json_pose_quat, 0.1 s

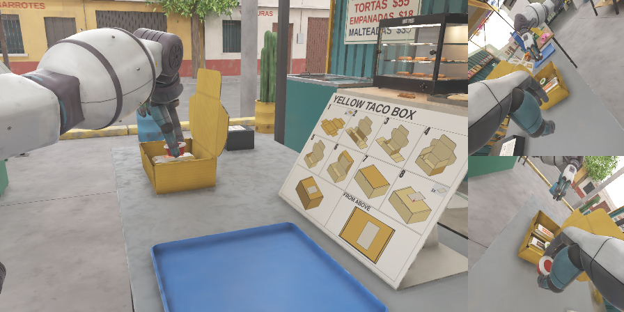R 626 -187 146, 21 -4 -98, 17 99 0, 40, tips 22 28 153, 30 88 154, 5 89 154. L 604 260 165, 22 -10 -97, -11 99 -13, 49, tips 21 -24 153, 29 -93 155, 6 -94 154. Base. Camera 465 -1042 374, 33 90 -28, 94 -35 0
{"right": {"position": [0.626, -0.187, 0.146], "rotation": [0.109, 0.085, 0.990, -0.011], "gripper": 0.040, "thumb": [0.022, 0.028, 0.153], "index": [0.030, 0.088, 0.154], "middle": [0.005, 0.089, 0.154]}, "left": {"position": [0.604, 0.260, 0.165], "rotation": [0.108, -0.063, 0.990, -0.057], "gripper": 0.049, "thumb": [0.021, -0.024, 0.153], "index": [0.029, -0.093, 0.155], "middle": [0.006, -0.094, 0.154]}, "base": [0.000, 0.000, 0.000]}

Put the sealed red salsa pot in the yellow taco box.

{"right": {"position": [0.625, -0.119, 0.142], "rotation": [0.109, 0.038, 0.993, -0.003], "gripper": 0.025, "thumb": [0.022, 0.042, 0.151], "index": [0.030, 0.078, 0.152], "middle": [0.006, 0.083, 0.152]}, "left": {"rotation": [0.109, -0.063, 0.990, -0.058], "gripper": 0.050, "thumb": [0.021, -0.023, 0.153], "middle": [0.006, -0.093, 0.154]}}
